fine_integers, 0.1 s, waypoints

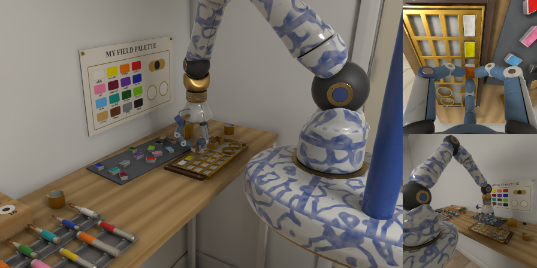R 456 -72 34, 0 0 -100, 87 -49 0, 17, tips 0 -18 133, 16 9 133, -12 7 132. Base. Camera -77 761 474, 49 -79 -37, -85 -53 1
45619,-7220,3369,27115,15819,-49,1744,0,-1789,13317,1553,917,13307,-1234,709,13155,0,0,0

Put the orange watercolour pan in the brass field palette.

45619,-7220,2369,27098,15858,-55,289,0,-1500,13183,1316,551,13121,-1204,683,13097,43,24,0
